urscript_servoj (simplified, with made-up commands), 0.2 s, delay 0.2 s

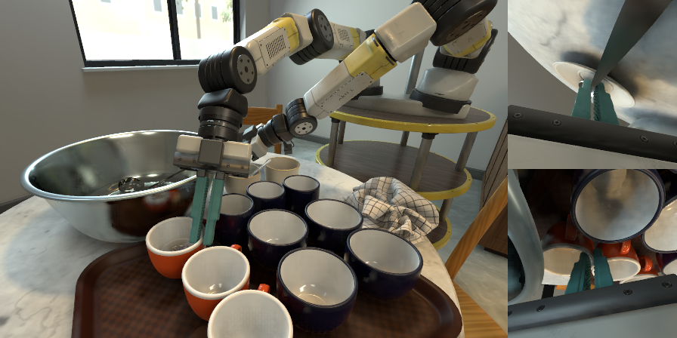R joints 0 82 17 28 -14 41 -35, 946 -25 79, 49 26 -83, -60 79 -11, 8. L joints 0 76 37 95 -26 -14 -25, 623 -310 32, 30 -78 -56, 83 50 -26, 7. Camera 1130 233 324, -69 -60 -40, -65 76 1
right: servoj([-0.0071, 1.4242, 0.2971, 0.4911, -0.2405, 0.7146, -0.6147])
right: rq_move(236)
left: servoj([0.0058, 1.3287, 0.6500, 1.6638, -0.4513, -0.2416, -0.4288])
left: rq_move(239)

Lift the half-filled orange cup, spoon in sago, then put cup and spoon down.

right: servoj([-0.0073, 1.4342, 0.2965, 0.4824, -0.2414, 0.7102, -0.6187])
right: rq_move(255)
left: servoj([0.0070, 1.3301, 0.6510, 1.6639, -0.4528, -0.2426, -0.4293])
left: rq_move(255)
